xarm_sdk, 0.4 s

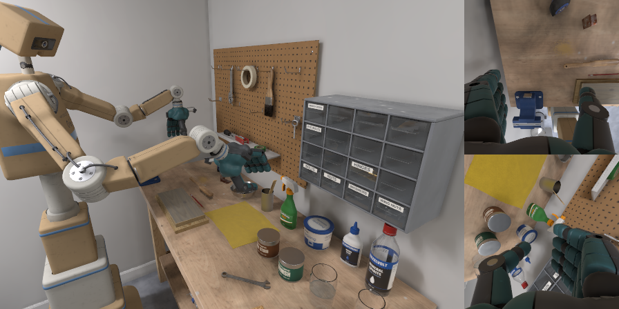R 671 -539 306, 74 5 -68, 58 48 66, 45, tips 0 -37 181, 43 34 183, 14 34 183, -14 34 183, -43 34 183. L 653 241 273, 0 0 -100, 0 -100 0, 156, tips 0 97 180, 43 -93 183, 14 -93 183, -14 -93 183, -43 -93 183. Camera 183 -1260 715, 45 82 -35, 87 -49 -2
right.set_servo_cartesian([671.3, -539.3, 305.9, 135.6, 18.8, 112.0])
right.set_gripper_position(243)
right.move_thumb(0.0, -36.6, 180.5)
right.move_index(42.7, 33.9, 183.5)
right.move_middle(14.2, 33.9, 183.5)
right.move_ring(-14.2, 33.9, 183.5)
right.move_little(-42.7, 33.9, 183.5)
left.set_servo_cartesian([653.0, 241.3, 273.0, -179.9, 0.2, 0.0])
left.set_gripper_position(850)
left.move_thumb(0.0, 96.6, 180.2)
left.move_index(42.7, -93.4, 183.4)
left.move_middle(14.2, -93.4, 183.4)
left.move_ring(-14.2, -93.4, 183.4)
left.move_little(-42.7, -93.4, 183.4)

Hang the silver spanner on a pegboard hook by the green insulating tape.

right.set_servo_cartesian([592.3, -595.5, 219.4, 151.3, 23.0, 121.5])
right.set_gripper_position(250)
right.move_thumb(0.0, -37.2, 180.6)
right.move_index(42.7, 34.7, 184.0)
right.move_middle(14.2, 34.7, 184.0)
right.move_ring(-14.2, 34.7, 184.0)
right.move_little(-42.7, 34.7, 184.0)
left.set_servo_cartesian([653.2, 241.3, 272.9, -179.9, 0.1, 0.0])
